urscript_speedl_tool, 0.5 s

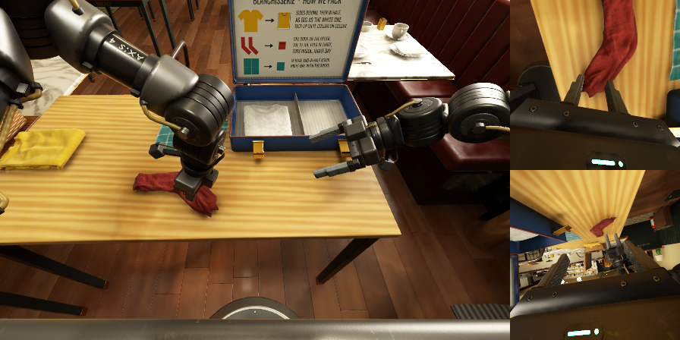R 149 391 350, -85 53 6, -7 0 -100, 100. L -154 475 306, -27 96 11, 37 0 93, 39. Base. Head 0 52. Camera 558, 0 79 61, 100 0 0

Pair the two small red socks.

speedl(in_tool([0.000, 0.000, 0.000, 0.00, 0.00, 0.00]), a=5) # right
rq_move(23) # right
speedl(in_tool([-0.055, -0.008, 0.006, -0.12, 0.26, 0.36]), a=5) # left
rq_move(164) # left
set_base([0.000, 0.000, 0.000])
set_head([0.00, 0.00])
